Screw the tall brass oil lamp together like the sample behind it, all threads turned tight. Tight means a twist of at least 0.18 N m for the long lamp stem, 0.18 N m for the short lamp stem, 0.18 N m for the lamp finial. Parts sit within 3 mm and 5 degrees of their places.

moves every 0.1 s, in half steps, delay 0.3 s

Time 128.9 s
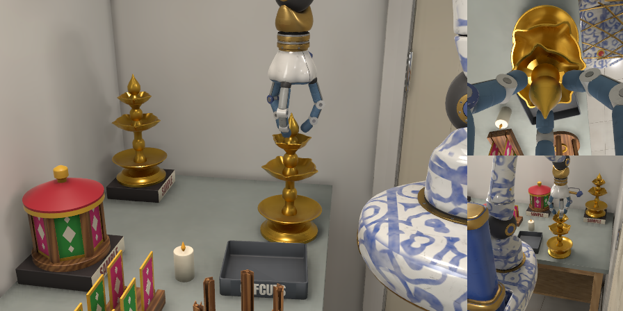C521 R526586495500600500559500419036t500475647i522513646m477513647e578477454

R500500500500516500500t500501499i496498500m501500499
R502500499500536500500t500506498i495497498m506496497
R502500499500560500500t500515493i483490491m518489490
R500500500500584500500t500521490i478488487m524485486
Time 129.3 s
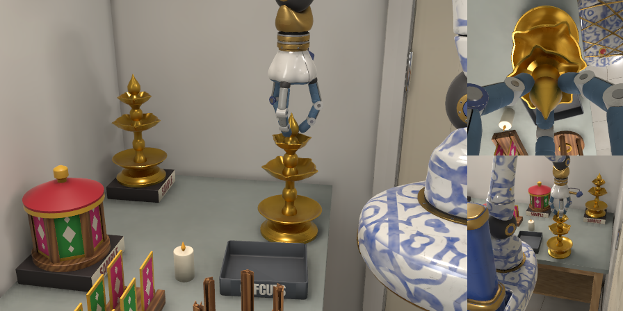C521 R525586496500600500555500416026t500480648i519511647m481511648e578477454

R500500500500602500500t500521489i477487486m525485485
R500500500500610500500t500523488i475486483m527483482
R499500498500612500500t500524486i472484480m529482479
R499500498500610500500t500525485i471484479m530481478
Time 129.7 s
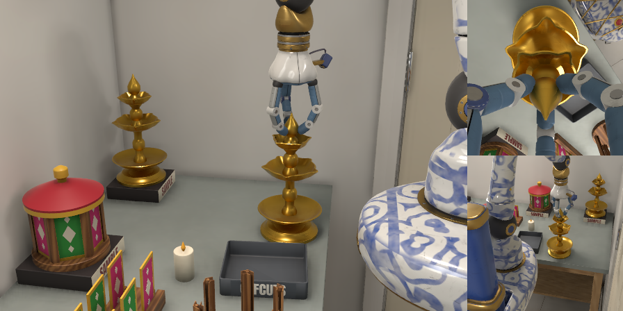C521 R526586496500600500506500400023t500481647i517510646m483511646e578477454

R500498500498610501500
R500498500499612503500
R500498500500612500500
R498498501500610500500
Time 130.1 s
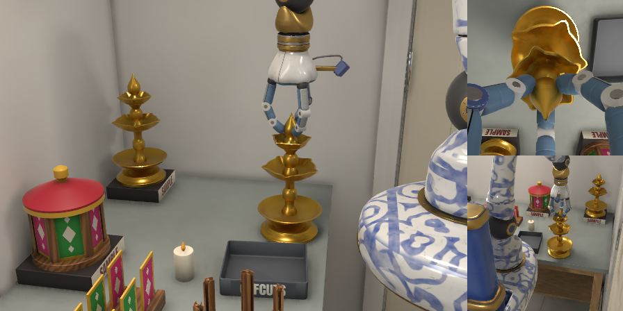C521 R526586496500600500429500430023t500482646i517510646m483511646e577477453

R498498501500610500500
R498498501500610500500
R498498501500610500500
R498498501501610502500
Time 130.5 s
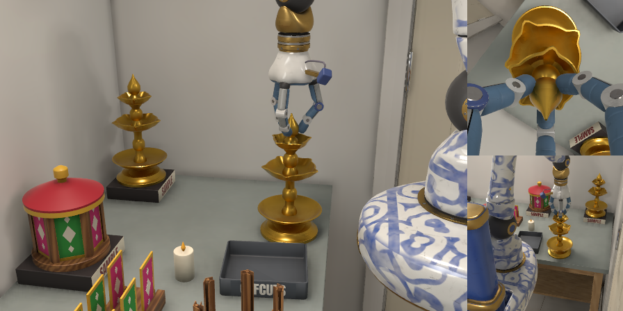C521 R526586495500600500400500508023t500482646i517510646m483510646e577477453

R498498501501612502500
R501498502500612500500
R501498502500610500500m529480479
R501498502501610502500
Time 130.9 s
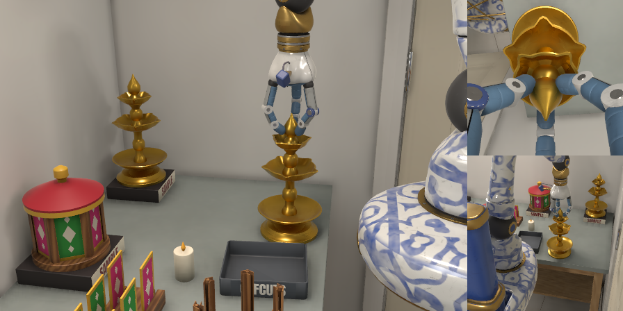C521 R526586495500600500440500580023t500482646i517510646m483510646e576477452

R501498502501612502500
R501498502500612500500
R501498502500610500500
R501498502501610502500
